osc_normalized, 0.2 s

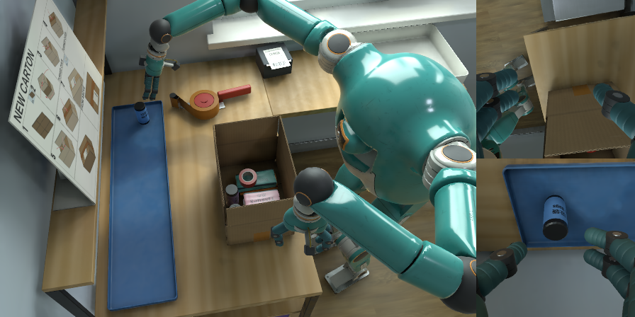R 597 -541 162, 35 -8 -93, 23 97 0, 55, tips 0 -36 145, 12 35 147, -12 35 147. L 449 208 274, 1 1 -100, 88 -47 0, 72, tips 0 46 146, 12 -44 146, -12 -44 147. Base. Camera 726 508 1144, -23 -54 -81, -91 42 -2

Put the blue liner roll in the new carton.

[0.098, -0.025, -0.207, 0.001, 0.001, -0.179, 0.13, 0.000, 0.000, 0.000, 0.000, 0.000, 0.000, 0.000, 0.000, 0.000, 0.000, 0.000, 0.000, 0.000, 0.000, 0.000, -0.15, 0.000, 0.000, 0.000, 0.000, 0.000, 0.000, 0.000, 0.000, 0.000, 0.000, 0.000, 0.000]
